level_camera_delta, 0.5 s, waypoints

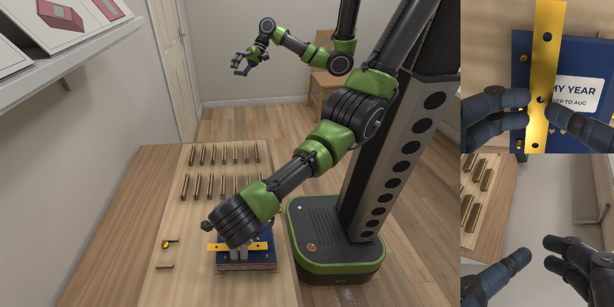R 1 325 992, -70 21 -68, -15 -98 -15, 11, tips 0 -14 145, 12 14 147, -12 14 147. L -17 575 328, 0 100 2, 1 -2 100, 12, tips 0 15 129, 12 -14 131, -12 -14 131. Base. Camera 1452, -4 62 79, 100 7 0

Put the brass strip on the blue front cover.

R500500500t500500500i500500500m500499500 L514502488500500501488t500485490i500512494m500512494 B500500500
